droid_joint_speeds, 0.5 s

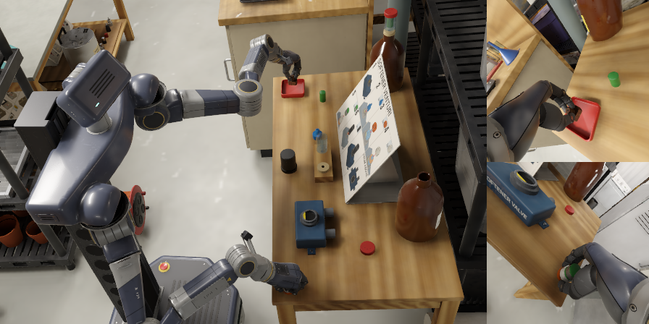R joints 59 52 -89 103 38 -64 24, 506 -174 21, 0 -1 -100, 95 31 0, 27, tips 16 24 124, 23 66 126, 6 67 125, -10 43 56, -22 42 51. L joints 25 80 90 59 -57 -55 -43, 455 694 73, 0 0 -100, -64 -77 -1, 6, tips 14 -36 124, 24 -57 125, 6 -57 125, -10 -43 56, -22 -42 51. Torso joints 497. Base. Camera 666 -978 1462, -18 65 -74, 98 13 -13

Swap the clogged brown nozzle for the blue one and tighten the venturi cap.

[0.00, 0.00, 0.00, 0.00, 0.00, 0.00, 0.00, 0.88, 0.000, 0.000, 0.000, 0.000, 0.000, 0.000, 0.000, 0.000, 0.000, 0.000, 0.000, 0.000, 0.000, 0.000, 0.000, 0.00, -0.04, 0.01, -0.02, 0.04, 0.04, -0.01, 1.00, 0.001, 0.007, 0.003, 0.001, -0.004, 0.001, 0.000, -0.004, 0.002, 0.000, 0.000, 0.000, 0.000, 0.000, 0.000, 0.000, 0.000, 0.000, 0.000]
